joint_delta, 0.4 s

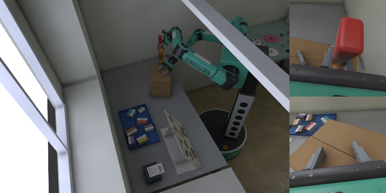R joints 69 35 -86 105 38 -29 38, 645 22 222, 54 70 -46, 79 -61 0, 70. L joints 114 -6 -108 75 73 -75 -78, 698 -139 412, 70 9 -71, 24 -96 12, 22. Torso joints 692. Base. Camera 188 1477 1635, 27 -60 -75, -94 -32 -8

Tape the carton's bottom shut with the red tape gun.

R504495487489517496495500 L506513493519502499502478
